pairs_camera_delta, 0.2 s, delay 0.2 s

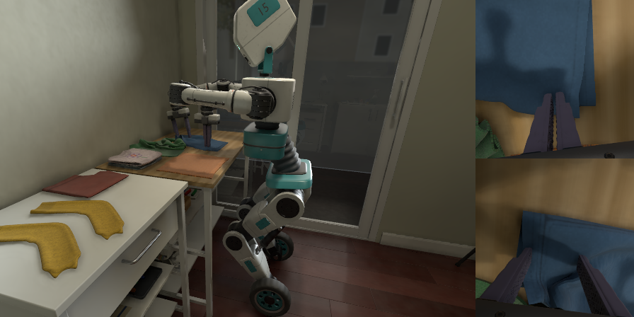R -334 -137 1458, 17 94 29, 96 -9 -28, 69. L -166 -77 1291, -3 94 34, 97 11 -21, 5. Base. Camera 1163, 3 -94 -34

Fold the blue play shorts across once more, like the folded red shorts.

R: position x=+1 y=+2 z=+1 rotation rx=+0.0 ry=+0.2 rz=-0.5 grip=+1 | L: position x=-1 y=+6 z=+2 rotation rx=+0.5 ry=+0.1 rz=-0.1 grip=+2 | base forward=+0 left=+0 turn_left=+0.0
